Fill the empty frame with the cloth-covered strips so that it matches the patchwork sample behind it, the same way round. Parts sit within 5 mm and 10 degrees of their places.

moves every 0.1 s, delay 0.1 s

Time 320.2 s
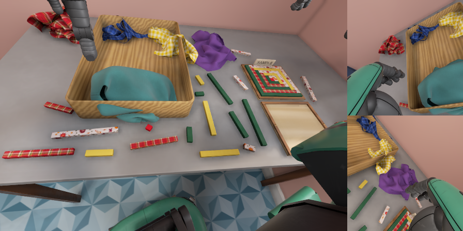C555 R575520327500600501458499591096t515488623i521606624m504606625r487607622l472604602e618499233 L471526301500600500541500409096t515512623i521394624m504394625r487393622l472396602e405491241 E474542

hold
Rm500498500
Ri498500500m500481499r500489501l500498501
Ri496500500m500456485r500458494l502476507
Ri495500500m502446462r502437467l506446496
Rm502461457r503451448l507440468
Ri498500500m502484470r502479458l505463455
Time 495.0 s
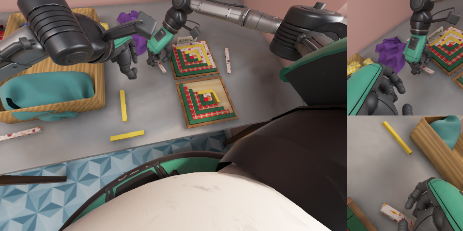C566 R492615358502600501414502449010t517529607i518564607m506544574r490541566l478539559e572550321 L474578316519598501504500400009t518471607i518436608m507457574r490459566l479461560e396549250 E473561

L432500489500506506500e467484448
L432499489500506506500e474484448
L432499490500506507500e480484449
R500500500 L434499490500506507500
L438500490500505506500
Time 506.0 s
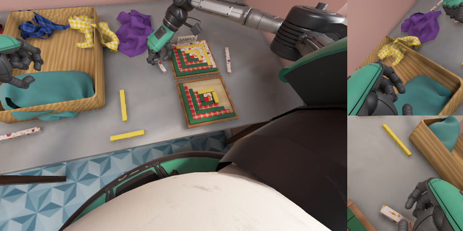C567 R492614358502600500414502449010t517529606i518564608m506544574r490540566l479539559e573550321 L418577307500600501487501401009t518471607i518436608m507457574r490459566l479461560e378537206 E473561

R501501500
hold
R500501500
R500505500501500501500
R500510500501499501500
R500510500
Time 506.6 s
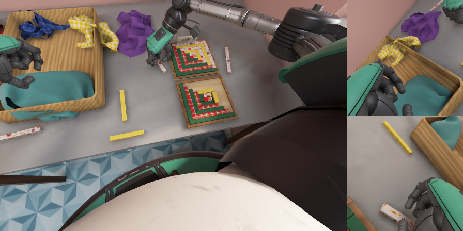C567 R492615358501600501414502449010t517529606i518564608m506544574r490540566l479539559e572551321 L418577307501600501487501401009t518471607i518436608m507457574r490459566l479461560e377537206 E473561

R500507500t500503500i500497500
R500504500t500505500i500495500
R500502500
Ri501495500
R501500500t500501500i500497500
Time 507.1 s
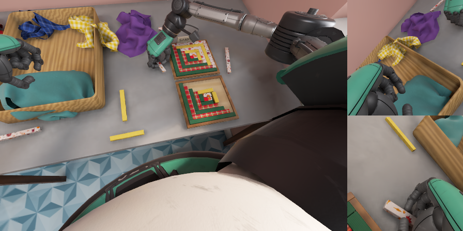C567 R491619358501600501415501448004t517533606i518561608m506544574r490540566l479539559e571552320 L418577307500600501487501401009t518471607i518436608m507457574r490459566l479461560e377537206 E473561

Rt500499499i500498499
Rt501502498i501496497m500500498r500500497l500500498
Rt501504497i501495496m500500497
Ri501495498m500500497r500500497l501500497
R500499500t500506498i501494498m500500497r500500497
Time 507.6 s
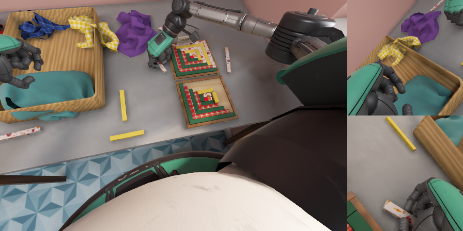C567 R492619358501600501415502448004t518533606i518560607m506544572r490540564l479539558e571552320 L418577307500600501487501401009t518471607i518436608m507457574r490459566l479461560e377537206 E473561

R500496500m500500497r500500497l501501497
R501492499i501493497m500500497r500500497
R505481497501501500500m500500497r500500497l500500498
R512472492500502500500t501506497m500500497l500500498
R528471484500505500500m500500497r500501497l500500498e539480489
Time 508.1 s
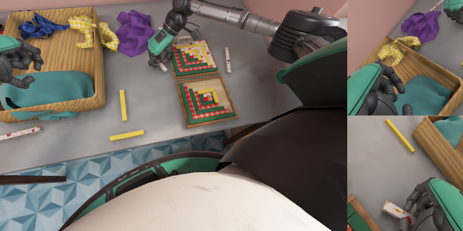C567 R492615358501600502414502448004t517533607i518559608m506544567r490540560l479540554e573551320 L418577307501600501487501401009t518471607i518436608m507457574r490459566l479461560e377537206 E473561

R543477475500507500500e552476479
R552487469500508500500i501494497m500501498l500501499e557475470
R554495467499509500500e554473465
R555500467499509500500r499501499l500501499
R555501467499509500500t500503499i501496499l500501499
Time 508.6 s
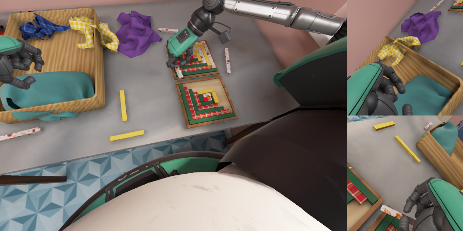C566 R513606346501600503409503459000t518537604i519555606m506545563r491541557l479541552e597540309 L418578307501600501487501401009t518471607i518436608m507457574r490459566l479461560e377537206 E473561

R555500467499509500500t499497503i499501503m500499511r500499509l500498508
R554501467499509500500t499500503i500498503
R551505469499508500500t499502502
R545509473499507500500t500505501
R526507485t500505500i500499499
